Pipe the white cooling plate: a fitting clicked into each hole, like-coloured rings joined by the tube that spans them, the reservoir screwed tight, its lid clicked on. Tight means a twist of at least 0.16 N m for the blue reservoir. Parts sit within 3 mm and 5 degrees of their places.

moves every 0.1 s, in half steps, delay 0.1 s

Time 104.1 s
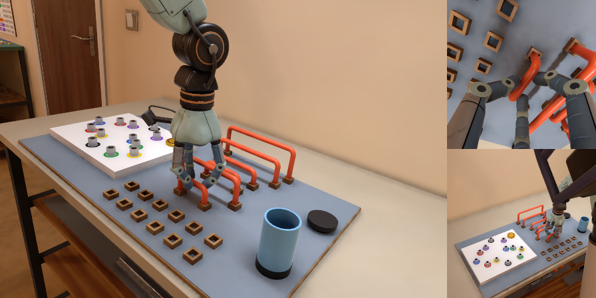C524 R490576382500600500567500574024t500490647i521515647m479514647e435452352

R499480499
R499462499500502500500t500506497
R494448506500512500500
R488446513500524500500
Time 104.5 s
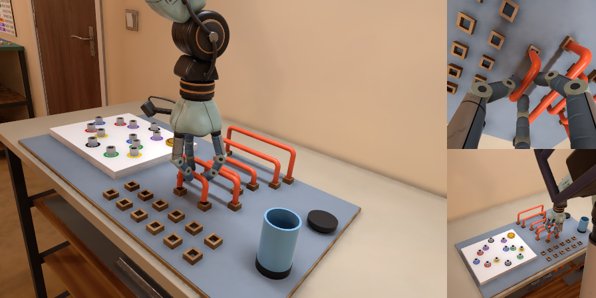C524 R489569382500600500570500571024t500491646i521515647m479515647e431449350

R476456522500532500500
R465468530500536500500
R461478535500538500500
R461482537501538501500
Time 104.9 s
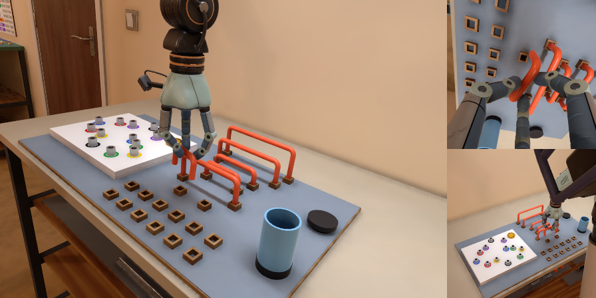C524 R483561388501600500586499551024t500491646i521515647m479515647e425446349

R460486536501538501500
R458488538501538501500
R458490538501538501500
R458492538500538500500
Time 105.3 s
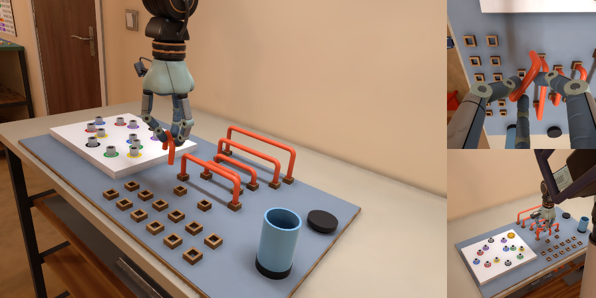C524 R473558397500600500597500524024t500491646i521515647m479515647e420444350

R458494538500540500500
R458494538501538501500
R458496538501538501500
R458498538501538501500
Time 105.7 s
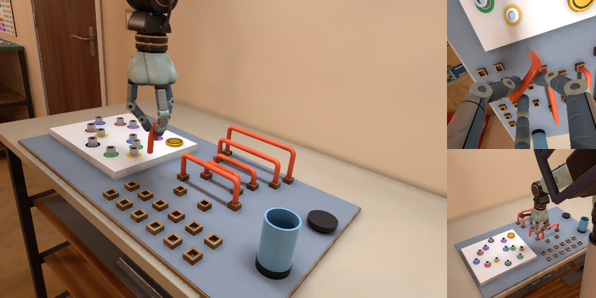C524 R464557405501600500600499494024t500491646i521515647m479515647e417444351

R458500540501538501500
R460502539501538501500
R457504539501538501500
R457504539500538500500
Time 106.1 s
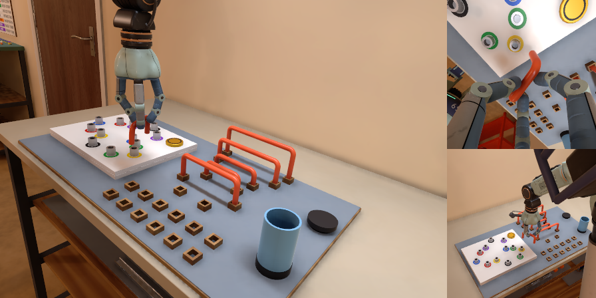C524 R455557413500600500594500466024t500491646i521515647m479515647e415444354

R458508538500538500500
R460512536501538501500
R468518530501534501500
R476522522501528501500
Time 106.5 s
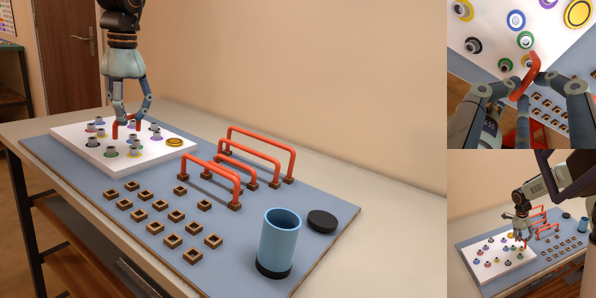C524 R446560421500600499581499441024t500491646i521515647m479515647e414446359

R486520512501518501500
R493518504500510500500
R499510501
hold
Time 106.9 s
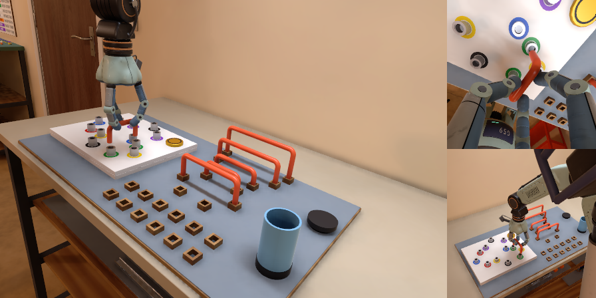C524 R444564423500600499575499434024t500491646i521515647m479515647e414447361

hold
hold
R500504503497500497500
R499506507493500493500
R497508509491500492500
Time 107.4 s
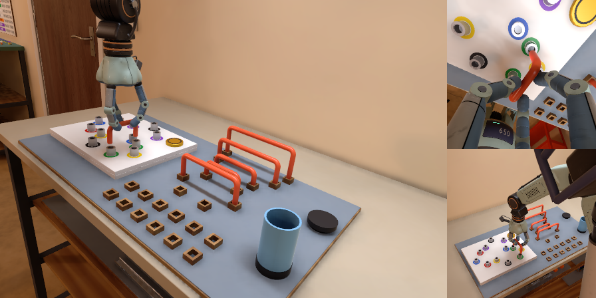C524 R444564423502600498575497434024t500491646i521515647m479515647e414448363

R496508507491500492500
R497508506
R499510501
R500514500
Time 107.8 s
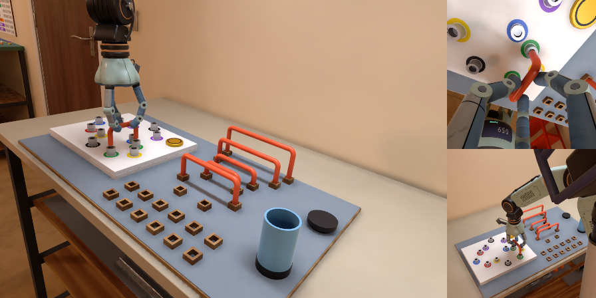C524 R444566424506600493575491434024t500491646i521515647m479515647e414450365

R500514500
R500514500
R501516501
hold
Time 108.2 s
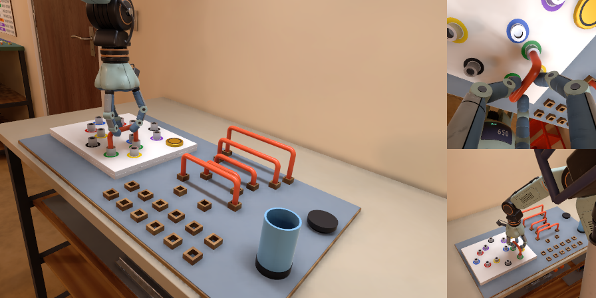C524 R444569424506600493575491434024t500492646i520516646m478515647e415451367

hold
R500500500
hold
Rt500499501i500497500m500497500
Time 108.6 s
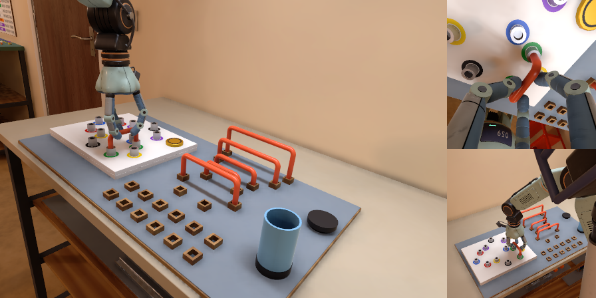C524 R444570424506600493575491434025t500492646i521516647m478515647e415451367

R504500499t500499500i500499500m500499500
R507498496i501501500m499501500
R504488496t500498499i503502500m497502500
R500478497501500501500t500496499i505503500m495503500
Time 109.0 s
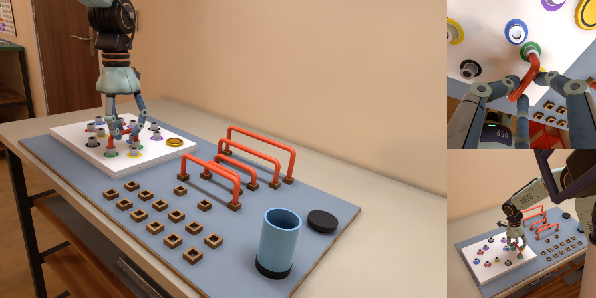C524 R445569424506600493575491434027t500490647i521516647m478516647e415450366

R503476497507500507500t500484500i507502500m493502500
R506480494513500510500t500486500i504499499m497500499
R504488496510500507500t500490500i499497499m502497499
Ri495495500m506495500
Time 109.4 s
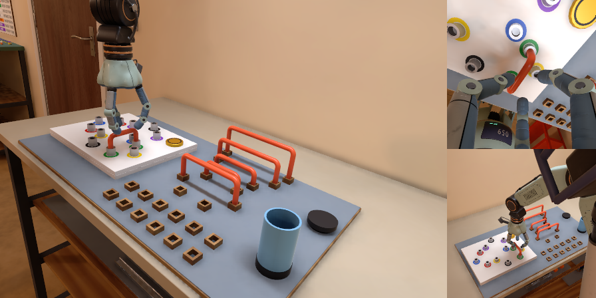C524 R445565423501600499575499434043t500476646i527517647m473517647e415448362

Rm505496500
hold
Rt500505501i496497500m505497500
Rt500511501i489493500m511493500
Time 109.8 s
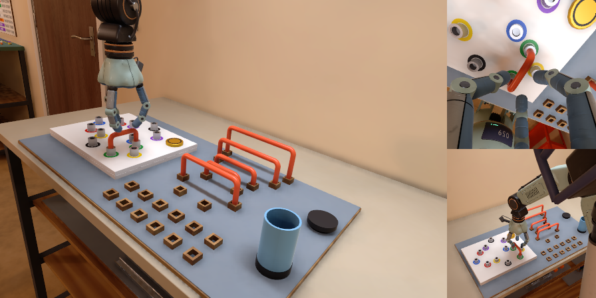C524 R445565423501600500575499434035t500475646i522513647m478513647e415448362

R500498500499500501500t500511500
Rt500509500
R500502500t500505498i494497497m506497497
R500506500t500504500i496498500m504498500
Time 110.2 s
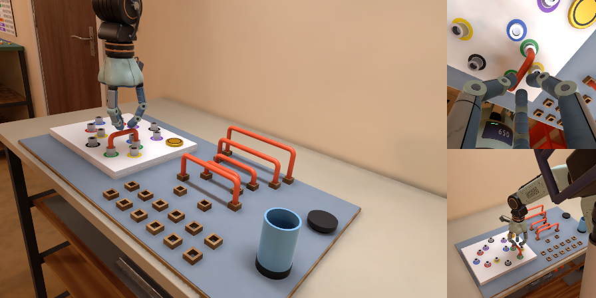C524 R445564423500600499575499434012t500486647i512507647m488507647e415448362

R500508500t500503499i495497498m505497498
R500512500t500501501i499499501m501499501
R500518500t500504499i496497498m504497498
R500520500t500500501i501501501m499501501
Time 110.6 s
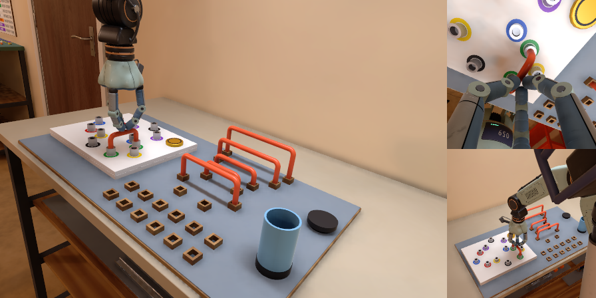C524 R445567423500600499575499434004t500489646i508505646m492505646e416449363

R500522500
R499524499t500499500i502500501m498500501
R501522499t500498501
R501522499i502497500m498497500
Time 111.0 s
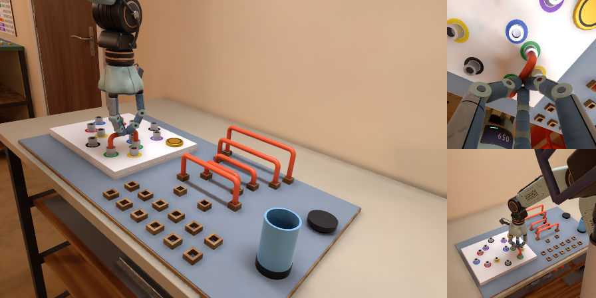C524 R445569423500600500575500434004t500492645i508508647m492508647e416449364

Rt500496503i502496500m498496500
hold
Rt500498501i498495498m502495498
R501518499t500500501i496494497m504494497
R501506499499498501500t500496501i500497498m500497498
R503490497500494500500t500490502i507501500m493501500
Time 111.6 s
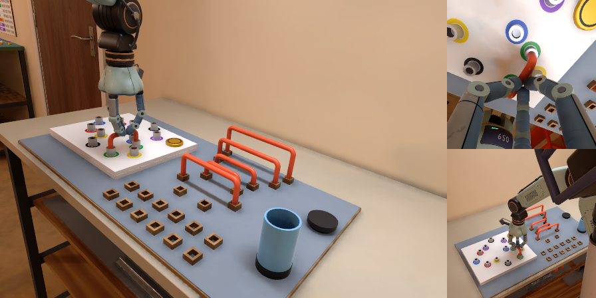C524 R445568423500600500575500434004t500491644i508508646m492507646e416449364

R511476491499482499500t500485502i512504500m488504500
R522466485499470499500i512506501m488506501
R534470480500466500500i508504501
R541478478500464500500
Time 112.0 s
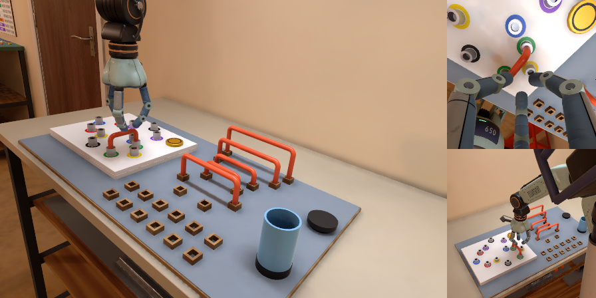C524 R450563420500600500587500450029t500477646i519511646m481511646e416447360

R543482475499462499500
R545486474499462499500
R545490474500464500500
R545492474500462500500
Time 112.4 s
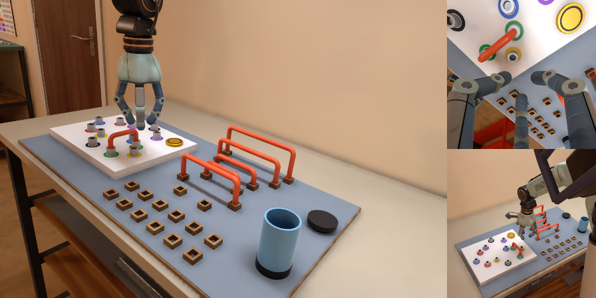C524 R459559415500600500597500476031t500476646i520512647m479512646e418446357

R546494472499462499500
R546496472499464499500
R546498475499462499500
R546498475499462499500
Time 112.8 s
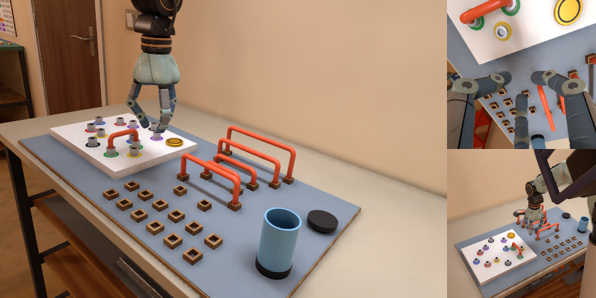C524 R470558409500600500600500505031t500476646i520512647m479512646e421447355

R546500472500462500500
R546502472500464500500
R545502474499464499500
R545504474499462499500
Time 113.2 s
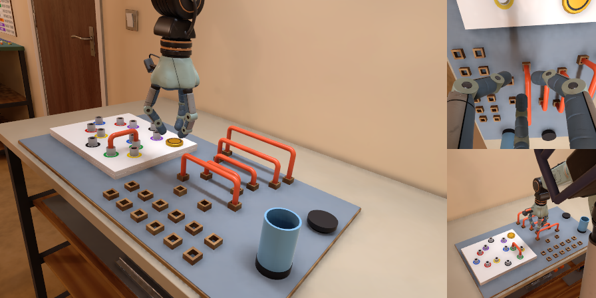C524 R480558403500600500595500533031t500476646i520512647m479512646e425448354

R545508474499462499500
R546508475499464499500
R543512475500464500500
R542516477500462500500
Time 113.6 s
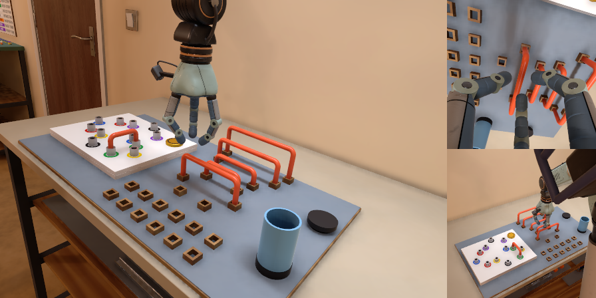C524 R491561397500600501579500561031t500476646i520512647m479512646e430451354

R535520481499468499500
R527522484499474499500
R514520491500482500500
R504516496500490500500
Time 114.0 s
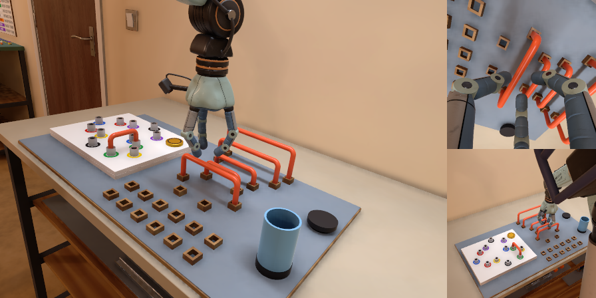C524 R496565394500600500568500574031t500476646i520512647m479512646e435454354

R501508499
R500504500
hold
hold
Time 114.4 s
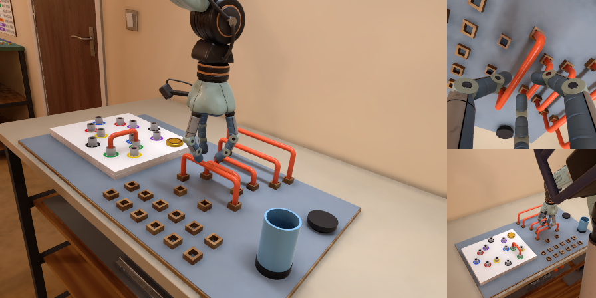C524 R496566394500600500567500575031t500476646i520512647m479512646e436454355

R497512500
R496524499
R497526497
R499520499
